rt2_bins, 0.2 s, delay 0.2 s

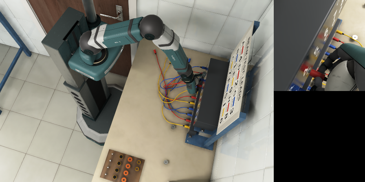R 603 195 1042, 30 69 -66, 22 -72 -66, 1, tips 18 35 105, 18 57 107, 6 45 63. Base. Camera 575 -499 2420, -18 33 -93, 88 47 -1

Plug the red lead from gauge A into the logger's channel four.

0 129 129 129 128 128 128 255 128 128 128 128 128 128 128 128 128 128 128 128
